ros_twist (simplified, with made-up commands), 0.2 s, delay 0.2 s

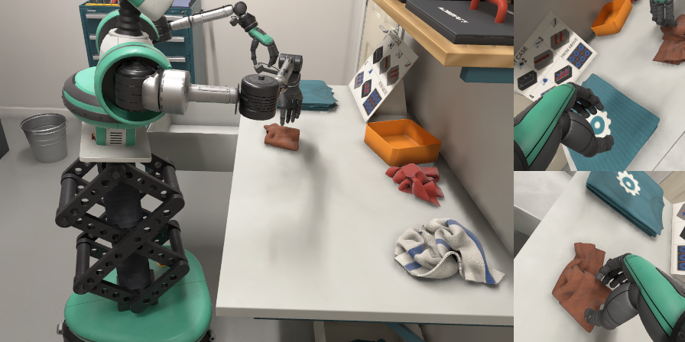R 530 41 886, -13 -24 -96, 44 85 -28, 52, tips 15 13 124, 21 81 125, 4 80 125, -13 81 121, -27 83 109. L 564 405 973, 0 0 -100, -79 61 0, 45, tips 15 -16 124, 21 -77 125, 4 -77 125, -12 -77 121, -28 -80 109. Base. Camera 30 -1280 1520, 25 82 -51, 96 -28 2

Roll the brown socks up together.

right_twist: {linear: {x: -0.025, y: -0.037, z: -0.096}, angular: {x: 0.47, y: -0.23, z: -0.02}}
right_gripper: {position: 0.052}
right_thumb: {thumb_x: 0.000, thumb_y: 0.000, thumb_z: 0.000}
right_index: {index_x: 0.000, index_y: 0.000, index_z: 0.000}
right_middle: {middle_x: 0.000, middle_y: 0.000, middle_z: 0.000}
right_ring: {ring_x: 0.000, ring_y: 0.000, ring_z: 0.000}
right_little: {little_x: 0.000, little_y: 0.000, little_z: 0.000}
left_twist: {linear: {x: 0.000, y: 0.000, z: 0.000}, angular: {x: 0.00, y: 0.00, z: 0.00}}
left_gripper: {position: 0.046}
left_thumb: {thumb_x: 0.000, thumb_y: 0.000, thumb_z: 0.000}
left_index: {index_x: 0.000, index_y: 0.000, index_z: 0.000}
left_middle: {middle_x: 0.000, middle_y: 0.000, middle_z: 0.000}
left_ring: {ring_x: 0.000, ring_y: 0.000, ring_z: 0.000}
left_little: {little_x: 0.000, little_y: 0.000, little_z: 0.000}
cmd_vel: {linear: {x: 0.000, y: 0.000}, angular: {z: 0.00}}
